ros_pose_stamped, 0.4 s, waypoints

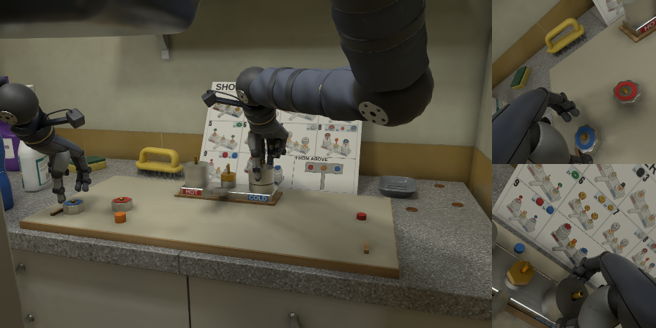R 599 -80 85, 0 0 -100, 100 -7 0, 51, tips 15 12 124, 24 79 125, 7 78 125, -10 43 56, -22 42 51. L 440 299 65, 0 0 -100, -100 -6 0, 56, tips 15 -11 124, 24 -82 125, 6 -82 125, -10 -40 66, -21 -39 60. Camera -262 -254 335, 94 23 -26, 23 -97 -1
right_pose: {position: {x: 0.5987, y: -0.0800, z: 0.0850}, orientation: {x: -0.730, y: -0.683, z: 0.000, w: 0.000}}
right_gripper: {position: 0.0515}
right_thumb: {thumb_x: 0.0146, thumb_y: 0.0121, thumb_z: 0.1244}
right_index: {index_x: 0.0241, index_y: 0.0787, index_z: 0.1254}
right_middle: {middle_x: 0.0066, middle_y: 0.0784, middle_z: 0.1251}
right_ring: {ring_x: -0.0101, ring_y: 0.0432, ring_z: 0.0556}
right_little: {little_x: -0.0219, little_y: 0.0415, little_z: 0.0508}
left_pose: {position: {x: 0.4402, y: 0.2986, z: 0.0647}, orientation: {x: -0.727, y: 0.686, z: 0.001, w: 0.001}}
left_gripper: {position: 0.0564}
left_thumb: {thumb_x: 0.0150, thumb_y: -0.0109, thumb_z: 0.1244}
left_index: {index_x: 0.0239, index_y: -0.0822, index_z: 0.1254}
left_middle: {middle_x: 0.0060, middle_y: -0.0823, middle_z: 0.1250}
left_ring: {ring_x: -0.0099, ring_y: -0.0400, ring_z: 0.0662}
left_little: {little_x: -0.0209, little_y: -0.0392, little_z: 0.0595}

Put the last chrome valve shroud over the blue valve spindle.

right_pose: {position: {x: 0.5987, y: -0.0809, z: 0.0839}, orientation: {x: -0.730, y: -0.683, z: 0.000, w: 0.000}}
right_gripper: {position: 0.0575}
right_thumb: {thumb_x: 0.0147, thumb_y: 0.0082, thumb_z: 0.1245}
right_index: {index_x: 0.0243, index_y: 0.0822, index_z: 0.1255}
right_middle: {middle_x: 0.0066, middle_y: 0.0818, middle_z: 0.1254}
right_ring: {ring_x: -0.0104, ring_y: 0.0426, ring_z: 0.0557}
right_little: {little_x: -0.0215, little_y: 0.0415, little_z: 0.0508}
left_pose: {position: {x: 0.4402, y: 0.2989, z: 0.0425}, orientation: {x: -0.727, y: 0.686, z: 0.001, w: 0.001}}
left_gripper: {position: 0.0415}
left_thumb: {thumb_x: 0.0151, thumb_y: -0.0182, thumb_z: 0.1244}
left_index: {index_x: 0.0239, index_y: -0.0734, index_z: 0.1254}
left_middle: {middle_x: 0.0060, middle_y: -0.0736, middle_z: 0.1250}
left_ring: {ring_x: -0.0100, ring_y: -0.0398, ring_z: 0.0658}
left_little: {little_x: -0.0214, little_y: -0.0388, little_z: 0.0591}
